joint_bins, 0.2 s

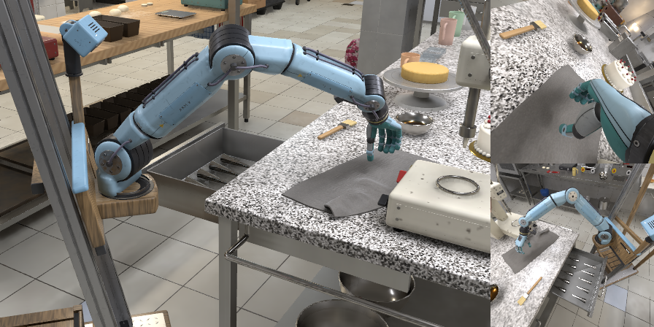R joints 36 40 34 81 12 39 -59, 943 -150 222, 1 1 -100, 80 61 2, 60, tips 15 9 124, 21 84 126, 4 84 126, -12 85 122, -28 86 109. Torso joints 507. Camera 170 -1552 889, 24 88 -42, 97 -26 2

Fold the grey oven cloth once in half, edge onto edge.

124 134 121 122 127 122 137 159 128 128 128 128 128 128 128 128 128 128 128 128 128 128 128 128
